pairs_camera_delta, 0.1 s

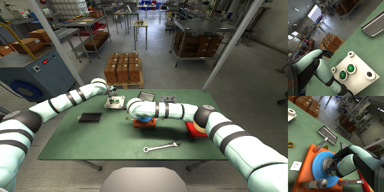R 4 109 617, 0 68 73, 51 -63 59, 26, tips 14 20 104, 19 59 106, 4 58 105. L -223 4 696, 0 69 73, 0 73 -69, 81, tips 13 23 96, 18 -102 96, 3 -103 97. Base. Head 0 42. Camera 599, 0 -69 -73

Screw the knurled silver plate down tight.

R: position x=+0 y=+0 z=-1 rotation rx=+0.0 ry=+0.0 rz=-0.2 grip=-15 thumb thumb_x=-1 thumb_y=+9 thumb_z=-2 index index_x=-1 index_y=-8 index_z=-2 middle middle_x=+0 middle_y=-3 middle_z=-1 | L: position x=+0 y=+0 z=+0 rotation rx=+0.0 ry=+0.0 rz=+0.0 thumb thumb_x=+0 thumb_y=+0 thumb_z=-1 index index_x=+0 index_y=+0 index_z=+0 middle middle_x=+0 middle_y=+0 middle_z=+0 | base forward=+0 left=+0 turn_left=+0.0
